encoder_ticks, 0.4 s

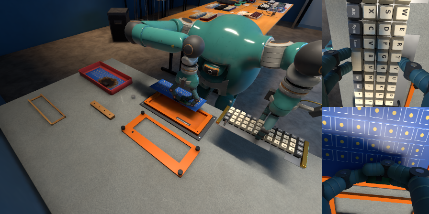R joints 126 42 -72 105 97 -94 -9, 449 16 62, 6 0 -100, -17 99 -1, 10, tips 0 -18 129, 12 -7 123, -12 25 131. L joints 125 96 -74 115 -69 98 49, 444 310 123, -3 0 -100, 100 0 -3, 66, tips 0 42 145, 12 -41 146, -12 -41 146. Torso joints 316. Base. Camera 890 248 501, -56 -45 -69, -63 77 1
3481,2524,1233,3240,3150,981,1950,10,0,-18,129,12,-7,123,-12,25,131,3473,3137,1208,3351,1266,3167,2606,66,0,42,145,12,-41,146,-12,-41,146,316,0,0,2048

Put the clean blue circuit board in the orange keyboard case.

3481,2524,1233,3238,3152,979,1949,0,0,-2,119,12,-7,123,-12,2,119,3474,3137,1209,3350,1267,3169,2606,51,0,13,139,12,-18,142,-12,-17,142,316,2,-1,2049
